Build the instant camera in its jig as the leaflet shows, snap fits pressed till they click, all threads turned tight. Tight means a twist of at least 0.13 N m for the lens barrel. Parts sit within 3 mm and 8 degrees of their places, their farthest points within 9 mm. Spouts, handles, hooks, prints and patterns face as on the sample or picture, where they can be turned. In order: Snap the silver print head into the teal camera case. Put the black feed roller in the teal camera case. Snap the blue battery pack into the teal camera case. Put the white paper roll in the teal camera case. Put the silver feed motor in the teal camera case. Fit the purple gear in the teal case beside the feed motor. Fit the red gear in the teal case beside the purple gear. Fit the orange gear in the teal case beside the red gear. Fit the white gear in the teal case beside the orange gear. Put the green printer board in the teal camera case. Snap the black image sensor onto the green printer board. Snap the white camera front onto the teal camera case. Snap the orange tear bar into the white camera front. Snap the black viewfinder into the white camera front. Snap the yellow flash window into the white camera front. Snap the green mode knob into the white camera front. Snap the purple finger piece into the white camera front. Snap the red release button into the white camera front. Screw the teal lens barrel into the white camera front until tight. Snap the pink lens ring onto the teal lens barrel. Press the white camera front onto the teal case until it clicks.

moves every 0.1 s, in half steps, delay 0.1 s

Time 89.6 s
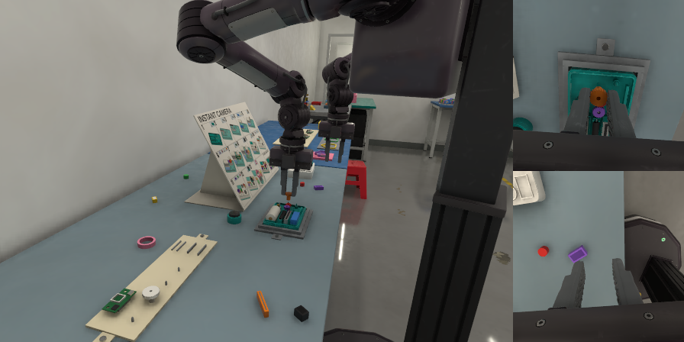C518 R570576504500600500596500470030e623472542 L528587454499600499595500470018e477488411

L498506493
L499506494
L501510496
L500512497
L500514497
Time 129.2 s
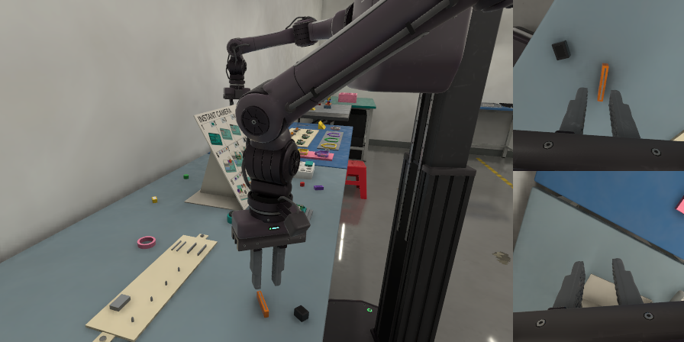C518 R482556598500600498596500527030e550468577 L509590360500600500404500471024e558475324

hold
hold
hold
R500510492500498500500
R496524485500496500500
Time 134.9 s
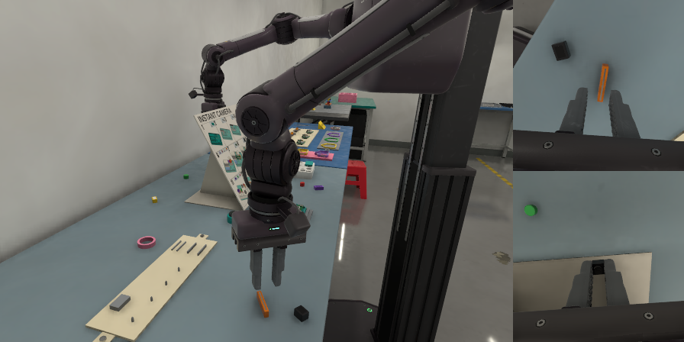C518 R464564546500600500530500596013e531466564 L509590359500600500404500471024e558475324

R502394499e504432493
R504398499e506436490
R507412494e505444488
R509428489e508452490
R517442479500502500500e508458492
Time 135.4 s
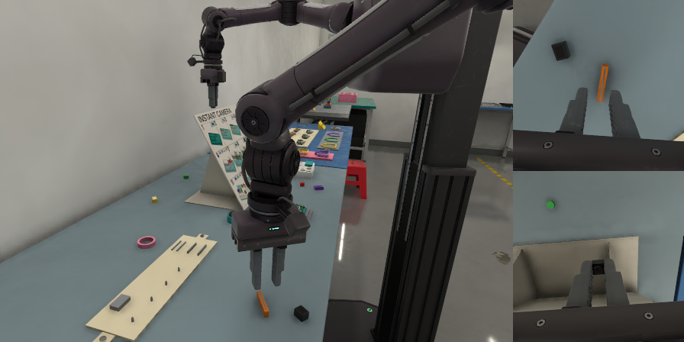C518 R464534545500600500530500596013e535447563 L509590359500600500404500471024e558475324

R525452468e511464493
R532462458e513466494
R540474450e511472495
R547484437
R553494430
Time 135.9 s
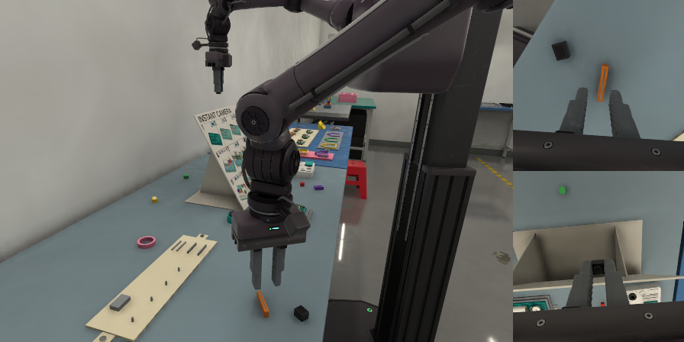C518 R471523536500600500531500595013e539440563 L509590359500600500404500471024e558475324

R558502422e502484493
R561510417e499480488
R564518416e490492486
R562528417e480504487
R559540420e470508479
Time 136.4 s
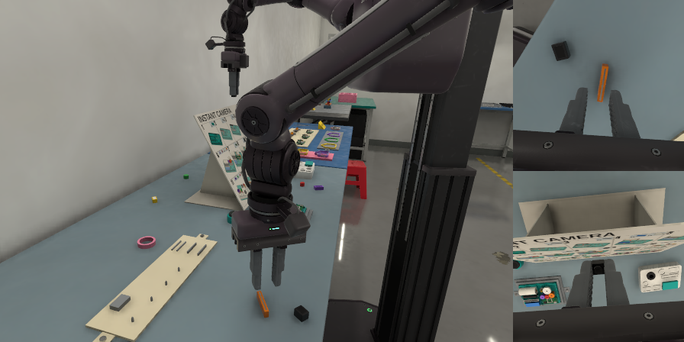C518 R487525514500600501531499595013e540437562 L509590359500600500404500471024e558475324

R556550423e462512473
R556556425e456516466
R555562427e449528464
R553564430e445538457
R553566430e444536445
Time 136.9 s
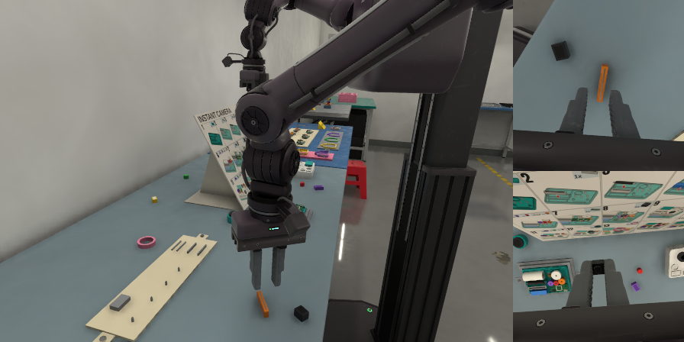C518 R502539492500600501531499595013e529441554 L509590359500600500404500471024e558475324

R552566432
R552568432
R552568432
R552566432
R552566432
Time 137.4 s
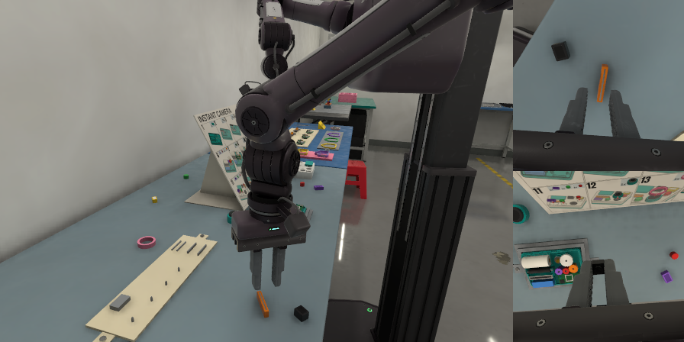C518 R517560470500600500531499595013e511455531 L509590359500600500404500471024e558475324

R552568432
R551566435e480556412
R548562439e490554416
R537558453e498552432
R525550468e502544454
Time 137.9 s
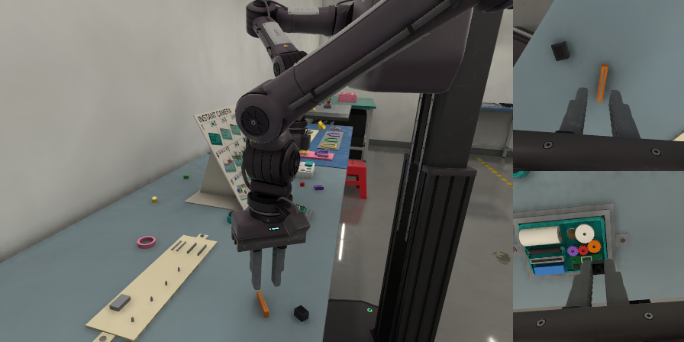C518 R531579452500600500530500595013e507471508 L509590359500600500404500471024e558475324

R512536484e502528477
R506524498
R502510501
hold
hold
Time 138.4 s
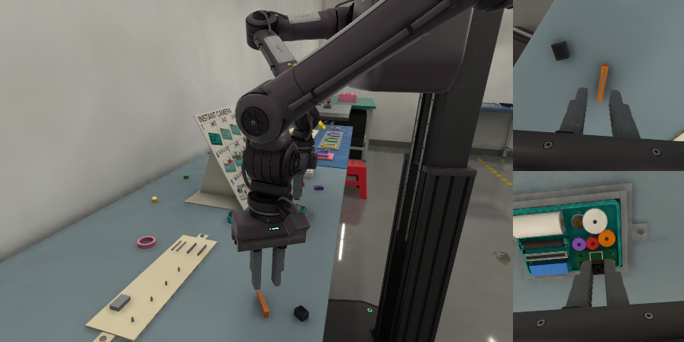C518 R533586449500600500531500595013e507476505 L509590359500600500404500471024e557475324

hold
R502500501500502500500
hold
R498502501
R496506499
R499512498
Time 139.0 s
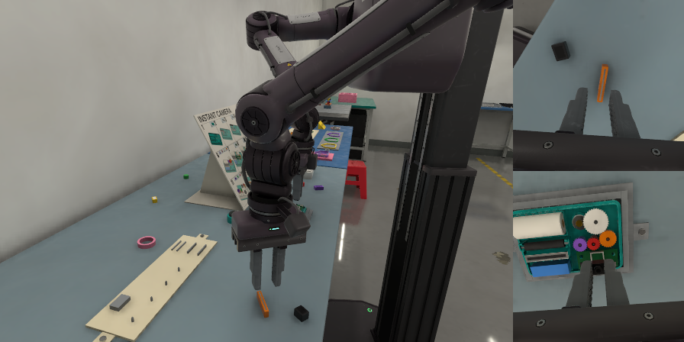C518 R533587448500600500531500595013e507476504 L509590359500600500404500471024e557475324

R500514500
R501514502
R503512503
R504510501
R504508499
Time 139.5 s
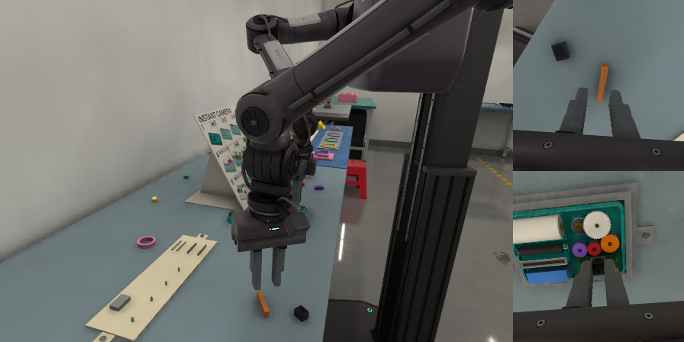C518 R533591448500600500531500595013e508479504 L509590359500600500404500471024e557475324

R506508500
R506508500
R502506501
R502506501
hold
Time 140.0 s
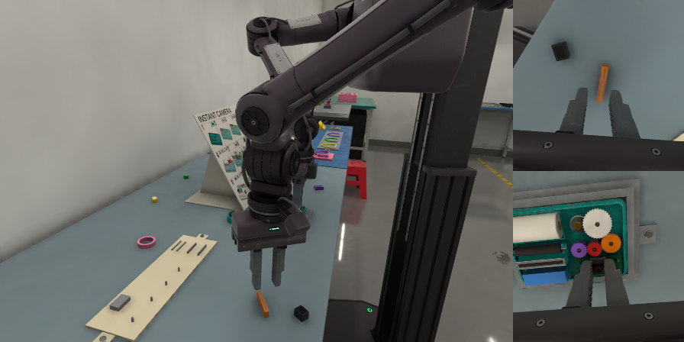C518 R533593448500600500531500595013e508480503 L509590359500600500404500471024e557475324

hold
R501510502
R501518502
R502522501
R502528501
hold
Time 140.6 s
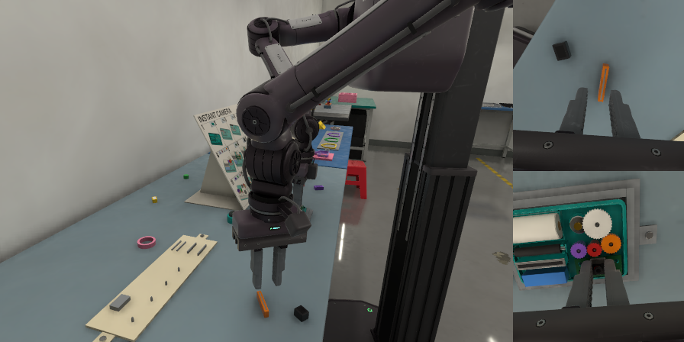C518 R533593448500600500531500595013e508481503 L509590360500600500404500471024e557475325

R501526502
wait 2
R501516502
R501506502
R501498502
R502492501
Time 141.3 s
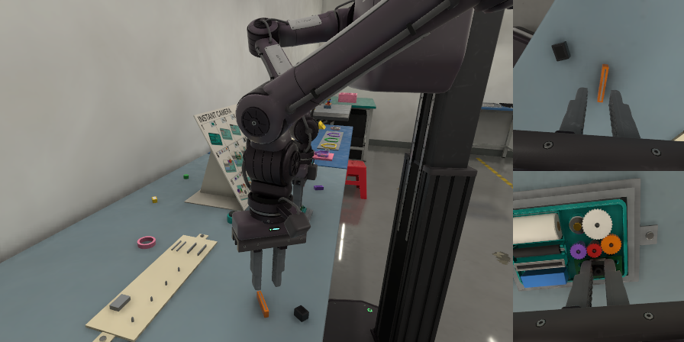C518 R533593448500600500531500595013e508481503 L509590359500600500404500471024e557475325

R502492501
hold
hold
hold
hold
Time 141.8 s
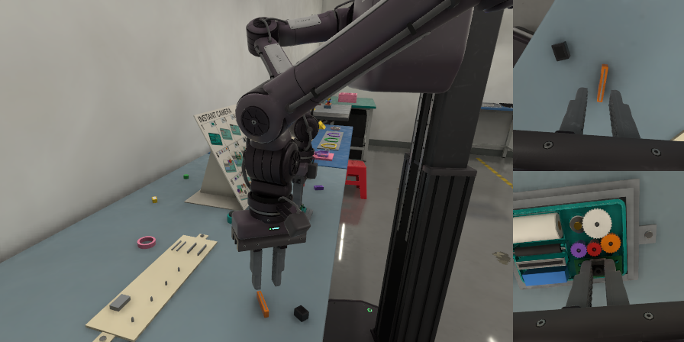C518 R533592448500600500531500595013e508481503 L509590359500600500404500471024e558475324

hold
hold
R501500504
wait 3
R501504502
R501506502500500500510
R502504501500500500506
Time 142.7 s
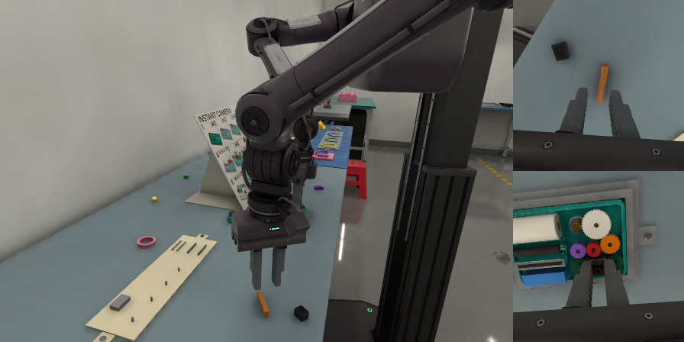C518 R533593448500600500531500595013e508481503 L509590359500600500404500471024e557475324

hold
hold
hold
hold
hold
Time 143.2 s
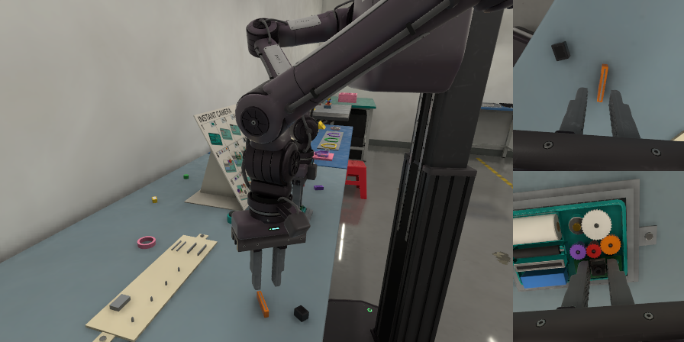C518 R533593448500600500531500595018e508481503 L509590359500600500404500471024e557475324

hold
R501498502
R501488502
R501474504
R501460512500502500500e494466510
R500454523500506500540e494464524
R498466546500512500540e497474549
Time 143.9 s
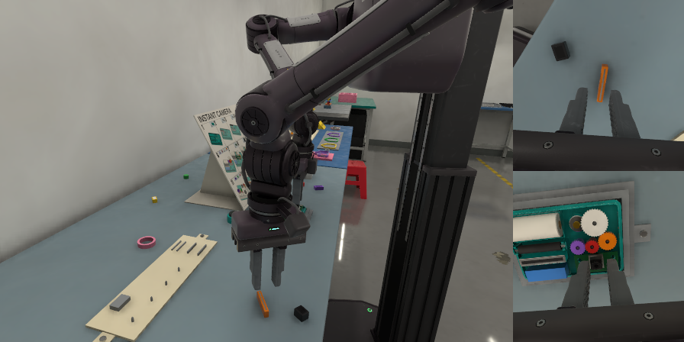C518 R533588449500600500532500595019e507477505 L509590359500600500404500471024e558475324

R496486571500522500540e500484570
R495500590500536500540
R495506603500546500540
R498506608500552500540
R504504609500552500540e548512630
